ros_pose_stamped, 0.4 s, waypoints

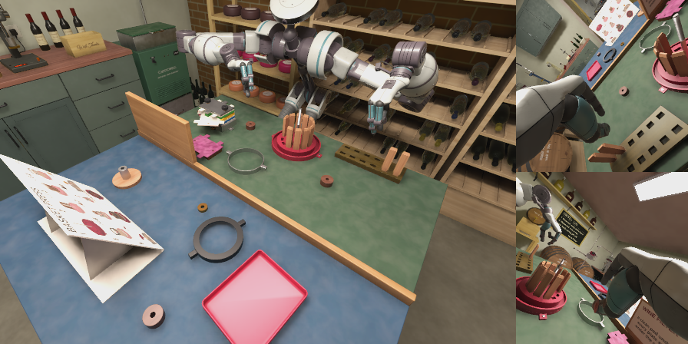R 654 107 194, 38 60 -70, 39 59 71, 24, tips 21 27 153, 22 89 154, 8 54 93. L 589 647 187, 12 23 -96, -98 17 -8, 8, tips 22 -38 153, 23 -78 155, 9 -54 92. Base. Camera 1450 779 660, -58 -45 -67, -62 79 1
right_pose: {position: {x: 0.6541, y: 0.1073, z: 0.1943}, orientation: {x: 0.264, y: 0.885, z: 0.369, w: 0.107}}
right_gripper: {position: 0.0239}
right_thumb: {thumb_x: 0.0212, thumb_y: 0.0271, thumb_z: 0.1535}
right_index: {index_x: 0.0221, index_y: 0.0885, index_z: 0.1543}
right_middle: {middle_x: 0.0084, middle_y: 0.0543, middle_z: 0.0930}
left_pose: {position: {x: 0.5894, y: 0.6466, z: 0.1874}, orientation: {x: -0.641, y: 0.756, z: 0.050, w: 0.124}}
left_gripper: {position: 0.0080}
left_thumb: {thumb_x: 0.0217, thumb_y: -0.0375, thumb_z: 0.1527}
left_index: {index_x: 0.0235, index_y: -0.0782, index_z: 0.1549}
left_middle: {middle_x: 0.0089, middle_y: -0.0536, middle_z: 0.0923}
base: {forward: 0.0000, left: 0.0000, turn_left: 0.000}

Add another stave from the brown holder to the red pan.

right_gripper: {position: 0.0234}
right_thumb: {thumb_x: 0.0215, thumb_y: 0.0269, thumb_z: 0.1532}
right_index: {index_x: 0.0221, index_y: 0.0888, index_z: 0.1545}
right_middle: {middle_x: 0.0084, middle_y: 0.0543, middle_z: 0.0933}
left_pose: {position: {x: 0.5787, y: 0.7250, z: 0.1479}, orientation: {x: -0.740, y: 0.658, z: 0.078, w: 0.117}}
left_gripper: {position: 0.0077}
left_thumb: {thumb_x: 0.0217, thumb_y: -0.0371, thumb_z: 0.1528}
left_index: {index_x: 0.0234, index_y: -0.0781, index_z: 0.1547}
left_middle: {middle_x: 0.0089, middle_y: -0.0530, middle_z: 0.0919}
base: {forward: 0.0000, left: 0.0001, turn_left: 0.000}
